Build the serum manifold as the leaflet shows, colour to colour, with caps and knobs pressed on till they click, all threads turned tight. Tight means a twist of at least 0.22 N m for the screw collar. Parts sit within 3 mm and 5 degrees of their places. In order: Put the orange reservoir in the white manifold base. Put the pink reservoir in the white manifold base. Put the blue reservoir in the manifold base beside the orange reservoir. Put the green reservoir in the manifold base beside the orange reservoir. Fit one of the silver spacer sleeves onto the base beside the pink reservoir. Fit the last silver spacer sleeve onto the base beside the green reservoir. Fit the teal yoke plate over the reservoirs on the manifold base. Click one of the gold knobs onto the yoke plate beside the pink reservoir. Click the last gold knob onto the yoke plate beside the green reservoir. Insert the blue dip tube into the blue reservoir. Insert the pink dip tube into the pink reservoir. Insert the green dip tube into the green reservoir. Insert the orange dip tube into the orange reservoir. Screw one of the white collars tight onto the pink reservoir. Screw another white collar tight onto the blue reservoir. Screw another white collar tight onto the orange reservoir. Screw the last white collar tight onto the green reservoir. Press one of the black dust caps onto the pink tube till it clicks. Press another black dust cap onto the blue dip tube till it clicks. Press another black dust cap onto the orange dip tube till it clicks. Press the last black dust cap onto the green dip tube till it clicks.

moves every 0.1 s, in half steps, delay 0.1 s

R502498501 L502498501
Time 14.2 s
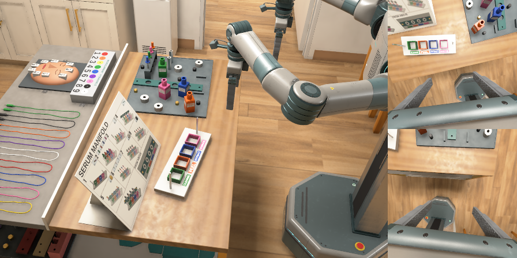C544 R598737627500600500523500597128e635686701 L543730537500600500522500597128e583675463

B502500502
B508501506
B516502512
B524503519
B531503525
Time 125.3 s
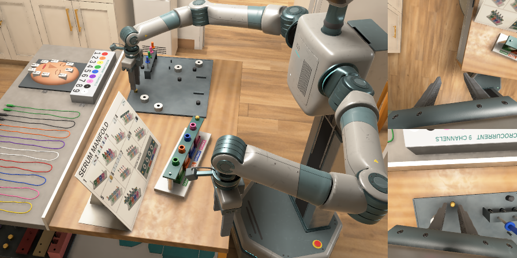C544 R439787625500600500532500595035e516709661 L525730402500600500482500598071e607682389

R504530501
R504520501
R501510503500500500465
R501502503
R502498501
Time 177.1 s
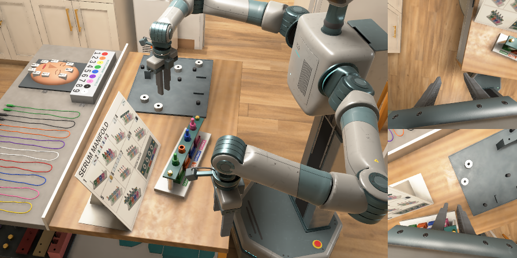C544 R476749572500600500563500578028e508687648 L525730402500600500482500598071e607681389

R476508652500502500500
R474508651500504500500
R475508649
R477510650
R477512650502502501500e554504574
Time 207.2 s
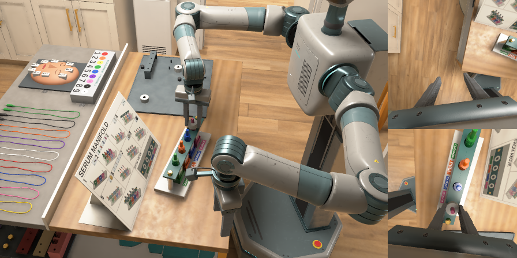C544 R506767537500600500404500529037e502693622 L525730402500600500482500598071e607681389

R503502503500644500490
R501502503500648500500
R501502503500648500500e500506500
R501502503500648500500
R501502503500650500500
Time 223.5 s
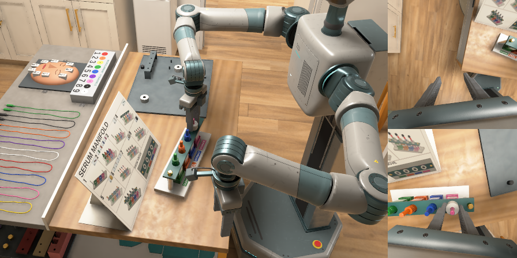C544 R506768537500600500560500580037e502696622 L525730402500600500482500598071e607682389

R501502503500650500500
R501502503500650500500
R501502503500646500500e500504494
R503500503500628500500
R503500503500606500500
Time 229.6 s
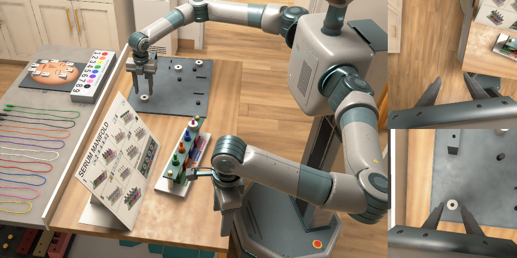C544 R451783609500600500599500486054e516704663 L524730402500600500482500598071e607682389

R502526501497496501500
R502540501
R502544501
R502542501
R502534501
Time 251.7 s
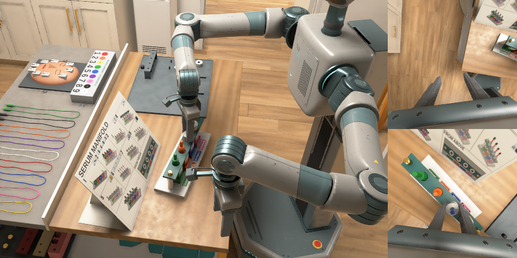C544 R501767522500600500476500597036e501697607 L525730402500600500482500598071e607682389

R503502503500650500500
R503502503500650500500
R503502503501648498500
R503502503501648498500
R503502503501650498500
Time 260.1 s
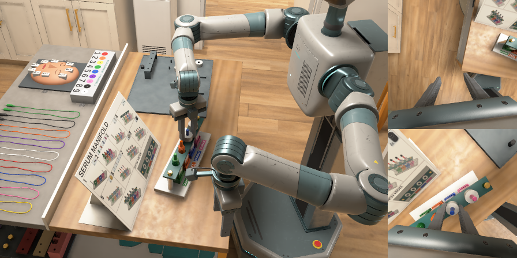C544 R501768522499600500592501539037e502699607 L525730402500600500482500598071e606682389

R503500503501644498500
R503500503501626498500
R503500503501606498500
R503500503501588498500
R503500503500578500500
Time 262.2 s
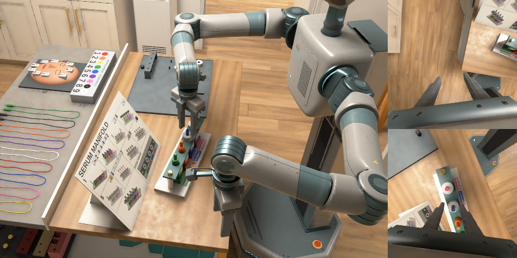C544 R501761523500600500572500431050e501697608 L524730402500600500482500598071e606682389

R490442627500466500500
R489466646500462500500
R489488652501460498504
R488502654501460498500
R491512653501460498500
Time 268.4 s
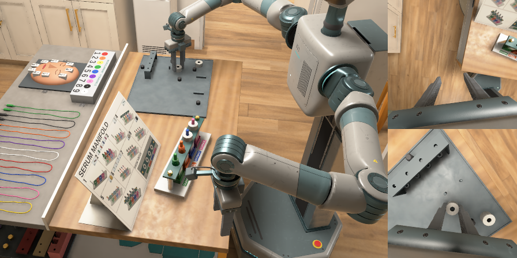C544 R489791668500600500582500558037e562702707 L524730402500600500482500598071e606683389

R507438380500490500500
R509444368500490500500
R509448362500490500500
R510452360498490499500
R510454360498490499500
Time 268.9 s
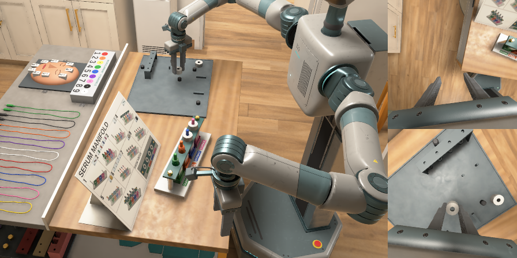C544 R489780646499600501578500562037e553701702 L524730402500600500482500598071e606682389

R510456360498490499500e414498434
R510458358500490500500e410496427
R510460358500490500500e410494420
R510462358500488500500e409494412
R510462358498488499500
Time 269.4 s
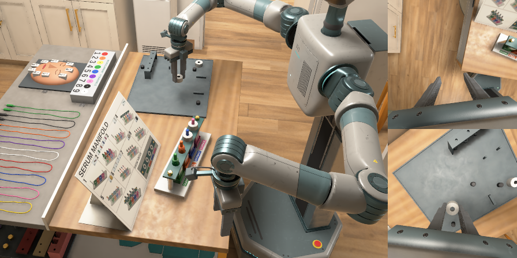C544 R491771618499600500574500567037e537701690 L524730402500600500482500598071e606682389

R510464358498490499500
R510464358500490500500
R511464356500490500500
R511466356500490500500
R511468356498490499500e433486377
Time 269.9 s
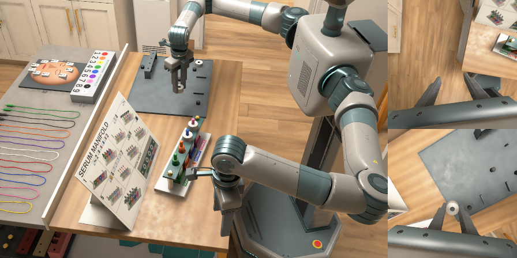C544 R492764590500600501569500573037e519699670 L524730402500600500482500598071e606683389

R510468358498488499500
R510468358498488499500
R510470358500488500500
R510470358499490502500
R510470358499490502500
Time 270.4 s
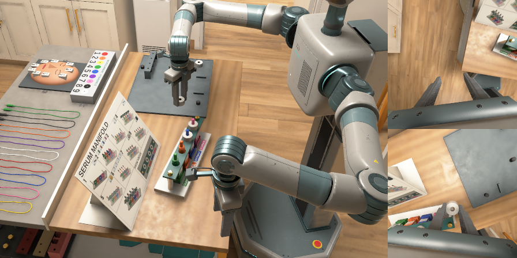C544 R493758561500600501563499578037e507696645 L525730402500600500482500598071e607682389

R510470358497490501500
R510472358497490501500
R511474356497490501500
R510476358497490501500
R511478361497490501500
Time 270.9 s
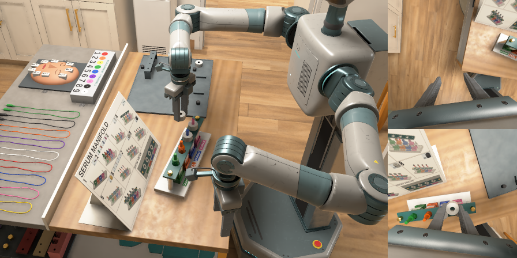C544 R494753532500600501557500582037e501693617 L525730402500600500482500598071e607682389

R510482371497490501500
R509488396499492502500
R507496427500494500500
R505500459
hold
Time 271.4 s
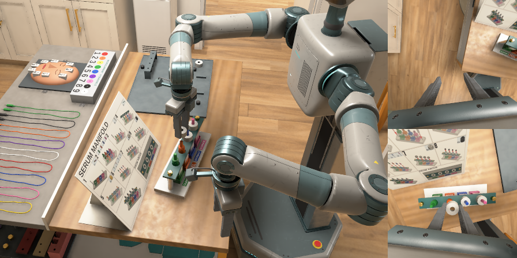C544 R496750508500600501552499585037e503691593 L525730402500600500482500598071e607682389

hold
hold
hold
hold
hold
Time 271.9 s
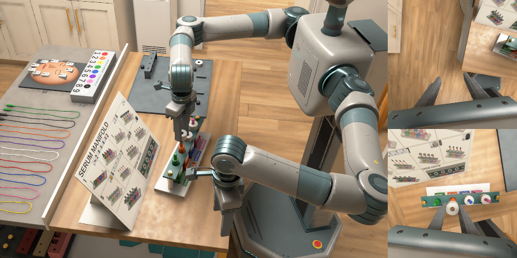C544 R496751506500600500552500586037e503691590 L524730402500600500482500598071e606682389

hold
R502498507
hold
hold
hold
hold
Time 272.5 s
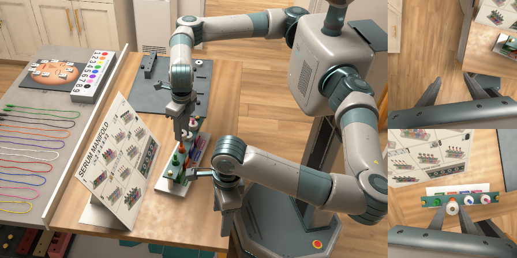C544 R496751506500600500552500586037e503691591 L525730402500600500482500598071e607682389

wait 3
R501512503
R501528503
R501546503499500502500
R501556504
R501554504
R501544504497500501500
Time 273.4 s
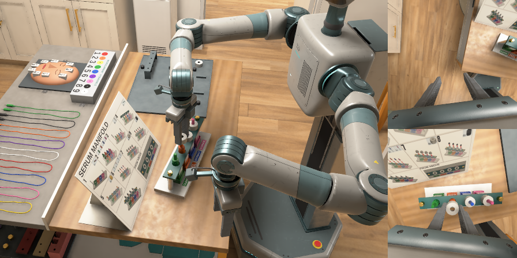C544 R496757506500600500552500586037e503694591 L525730402500600500482500598071e607682389

R501528503
hold
hold
R501500503
hold
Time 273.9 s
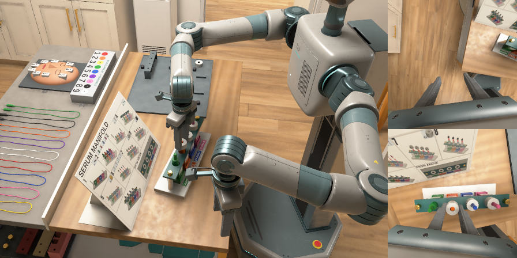C544 R496763506499600499552501586037e503698592 L525730402500600500482500598071e607682389

hold
R501502503
R501508503501500498500
R501512503
R503512503
hold
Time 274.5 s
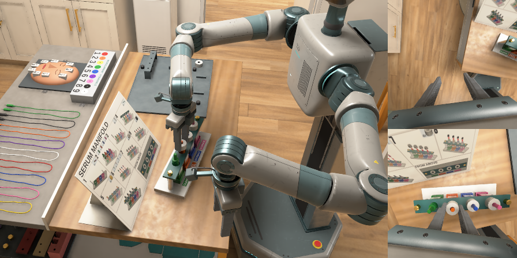C544 R496764506500600500552500586037e503699591 L525730402500600500482500598071e607682389

hold
R501502504
R501498504
R503494505502500501500
hold
hold
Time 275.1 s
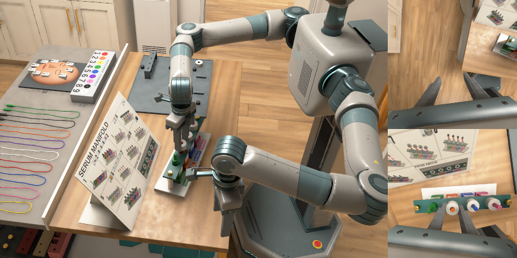C544 R496764506500600500552500586037e503699592 L524730402500600500482500598071e606682389

R503500503
R503504503
R501508503
R501506503
hold
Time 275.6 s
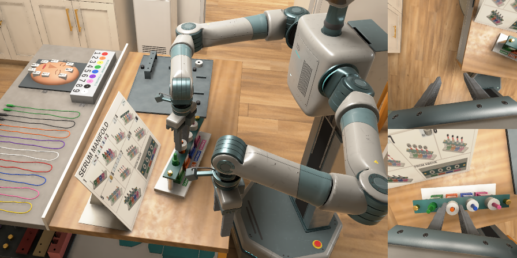C544 R496764506500600500552500586037e503699591 L525730402500600500482500598071e607682389

hold
R501502503
R501496503
R502494501
R503492499
R503496499
R504500501
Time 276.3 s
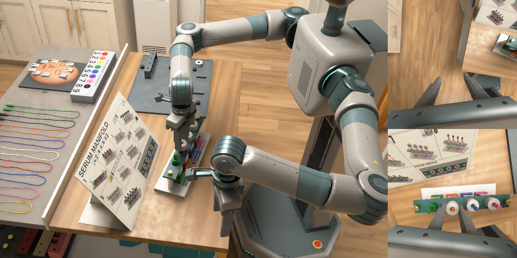C544 R496764506500600501552500586037e503699591 L524730402500600500482500598071e606682389

R503506503
R503508503
hold
R501502503
hold
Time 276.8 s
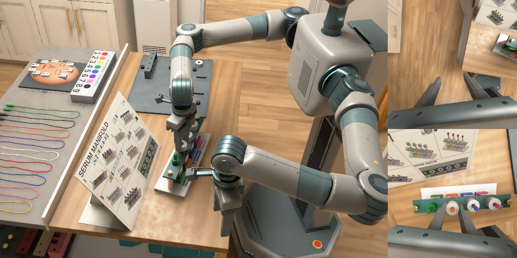C544 R496765506500600501552500586037e503699591 L525730402500600500482500598071e607682389

hold
R501502503498500499500
R501504503497502501500
R501504503497516501500
R501502503499538502500
R501500503500572500500
R501500503500602500500
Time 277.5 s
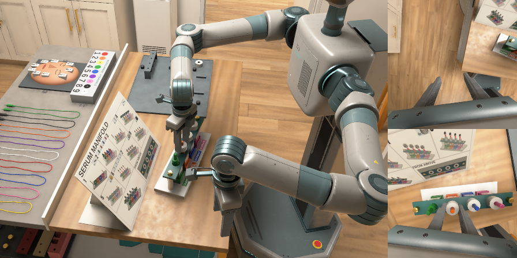C544 R496766506499600499558501582037e503700592 L524730402500600500482500598071e607682389

R501500503500624500500
R501500503500634500500
R503500505500638500500
R503500505500638500500
R503500505500638500500
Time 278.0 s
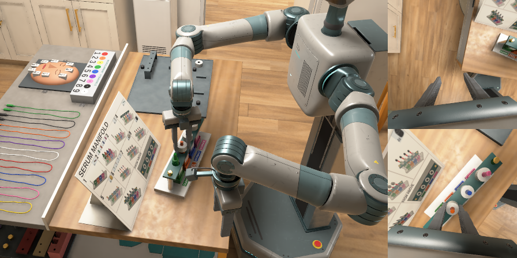C544 R496766506499600500599501516037e503701591 L525730402500600500482500598071e607682389

R503500505500638500500
R503500505500638500500
R503500503500638500500
R503500503500638500500
R503500503503638499500
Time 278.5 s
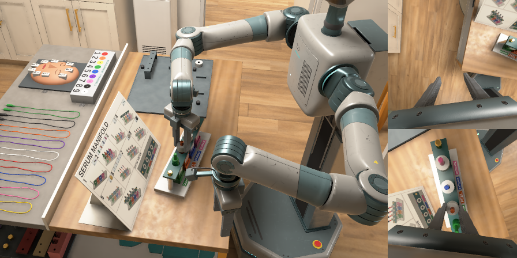C544 R496766506499600500571500430037e504703591 L525730402500600500482500598071e606682389

R503500503503638499500
R503500503501638498500
R503500503500638500500
R503500503500638500500
R503500503501638498500
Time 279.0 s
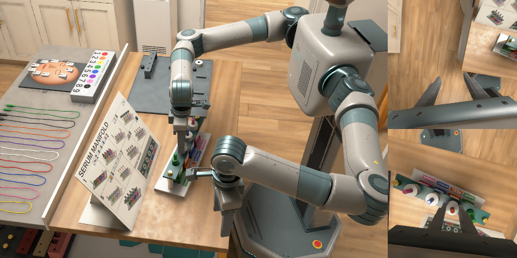C544 R496766506500600500485500401037e504706591 L524730402500600500482500598071e606682389

R503500503501638498500
R503500503501638498500
R503500503501632498500e501508496
R503500503501596498500
R503500503501556498500
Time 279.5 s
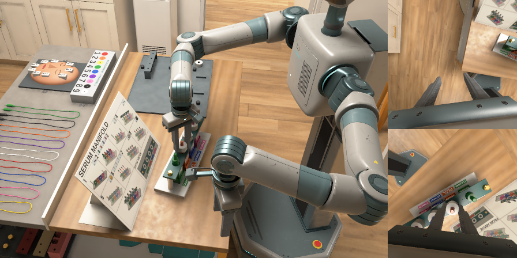C544 R496766506500600500411500454037e504708591 L525730402500600500482500598071e607682389

hold
hold
hold
hold
R503500503500482500510
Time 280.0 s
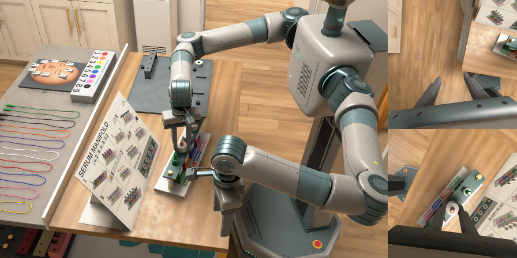C544 R496766506500600500403500477037e504708591 L525730402500600500482500598071e606682389

R503500503500460500500
R503500503500422500500
R501500503502388501500
R501500503502366501500
R502496501500356500500
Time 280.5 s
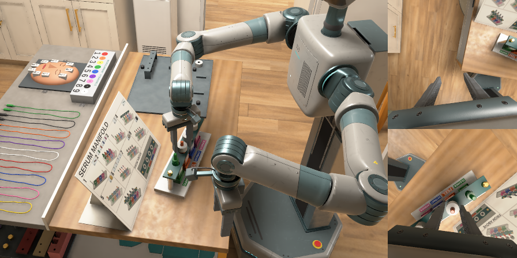C544 R496767506500600500415500447047e504707591 L525730402500600500482500598071e606682389

R502496501500352500500
R501496503500352500500
R501498503500350500500
R501498503500350500500
R501498503498350499500
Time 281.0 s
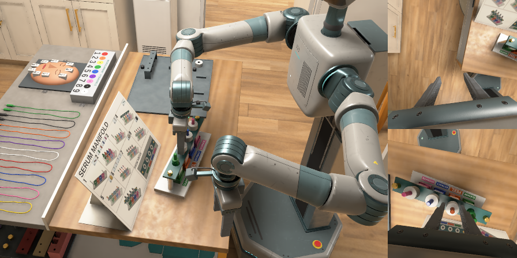C544 R496767506500600501499501400047e504704590 L525730402500600500482500598071e606682389

R501498503498352499500
R501498503498352499500
R501498503500352500500
R501498503500352500500
R501498503500352500500
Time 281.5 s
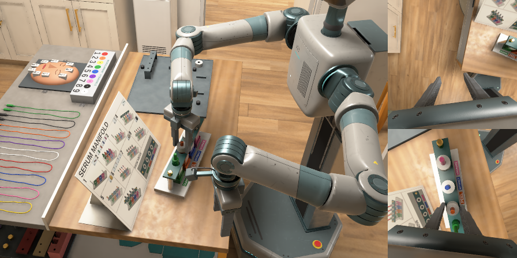C544 R496767506499600500585501447047e503702591 L525730402500600500482500598071e606682389

R501498503500350500500
R501498503500350500500
R503496503500350500500
R503498503500352500500
R503498503500352500500
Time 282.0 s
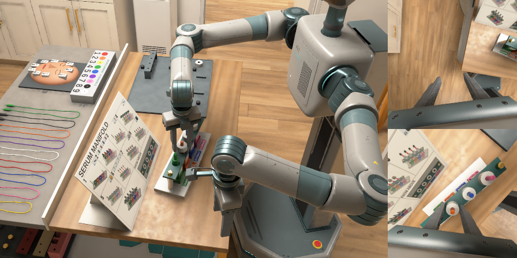C544 R496767506499600500589501545047e503700591 L525730402500600500482500598071e606682389

R501498503500352500500
R502498501500352500500
R501498503500350500500
R503498503500350500500
R503498503500350500500
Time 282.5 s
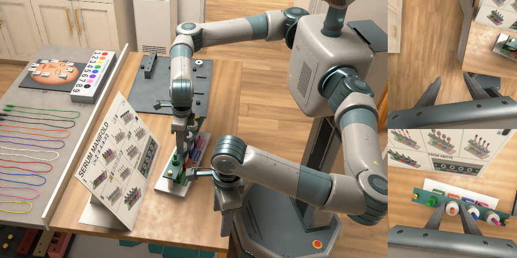C544 R496767506500600500509500600047e503699592 L525730402500600500482500598071e606682389

R501498503500352500500
R501498503500352500500
R501498503500352500500
R501498503500358500500
R503498503500396500500
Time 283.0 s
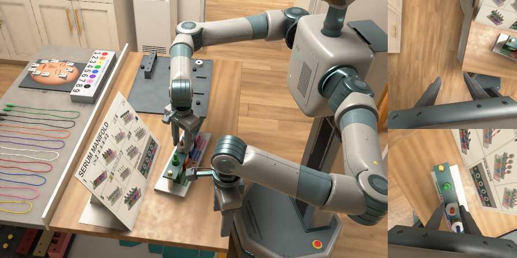C544 R496767506500600500420501560047e503698592 L525730402500600500482500598071e606682389

R503498503500440500500
hold
hold
hold
hold
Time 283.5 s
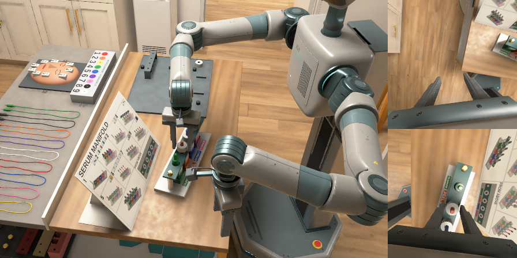C544 R496767506501600500402501518047e503697591 L525730402500600500482500598071e606682389

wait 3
R501498503500518500460
R501498503500540500460
R501498503500576500460
R501500503500608500490
R501500503500632500490
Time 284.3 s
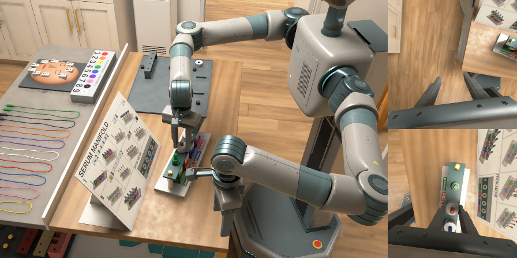C544 R496767506501600500409501542037e503697591 L524730402500600500482500598071e606682389

R501500503500644500490
R501500503500648500500
R501500503500650500500
R501500503500650500500
R501500503500650500500
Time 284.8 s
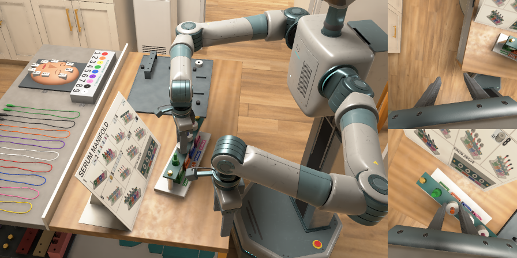C544 R496767506500600499484501599037e503698592 L525730402500600500482500598071e606682389

R501500503500648500500
R501500503500648500500e502514494
R503500505500648500500
R503500505500650500500
R503500505500650500500
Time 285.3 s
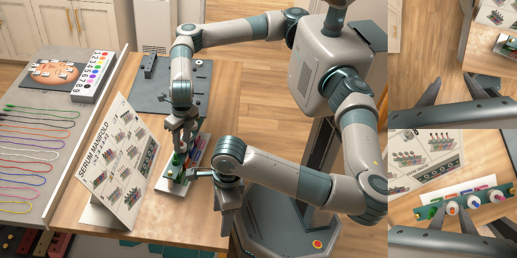C544 R496767506500600499568501573037e503700592 L525730402500600500482500598071e606683389

R503500505501650498500
R503500503503650499500
R503500503503648499500
R503500503503648499500
R503500505500648500500
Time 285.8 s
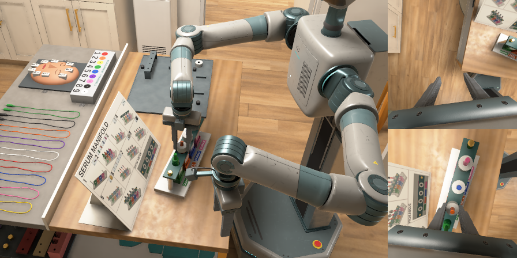C544 R496767506499600500595501470037e503702591 L524730402500600500482500598071e606683389

R503500505500650500500
R503500505500650500500
R503500503501650498500
R503500503501650498500e504522487
R503500503501648498500
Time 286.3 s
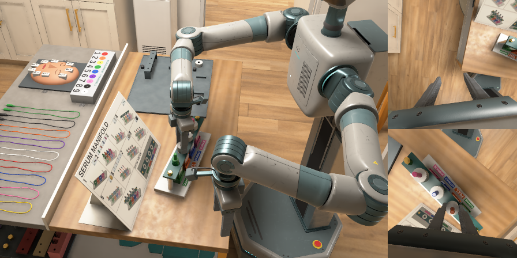C544 R496767506499600500524500403037e504703591 L525730402500600500482500598071e606683389

R503500503501648498500
R503500503500648500500
R503500503500650500500
R504500501500650500500
R504500501501642498500
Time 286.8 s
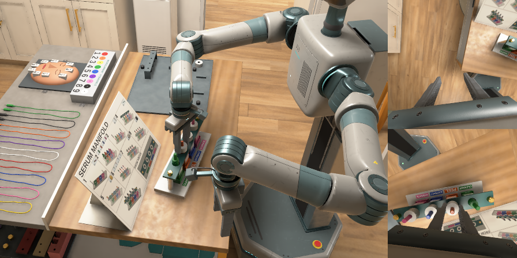C544 R496767506500600500430500428037e504707591 L525730402500600500482500598071e606682389

R502500501501604498500
R501500503500560500500
hold
hold
hold
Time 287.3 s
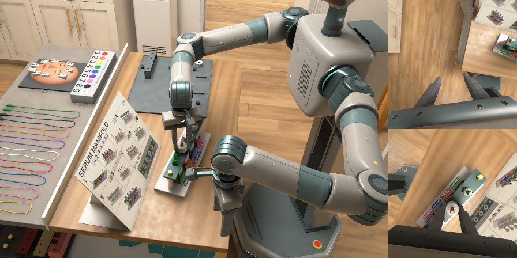C544 R496767506500600500403501476037e504709590 L525730402500600500482500598071e606682389

hold
R501500503500482500510
R501500503500460500500
R502498501500422500500
R502494501500390500500
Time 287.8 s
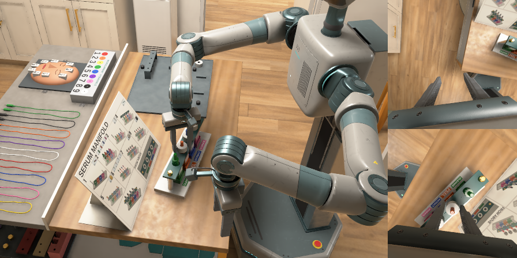C544 R496768506501600501406501466047e504709590 L524730402500600500482500598071e606682389

R504494501500366500500
R503496503500356500500
R501496503498352499500
R501498503498352499500
R501498503498352499500
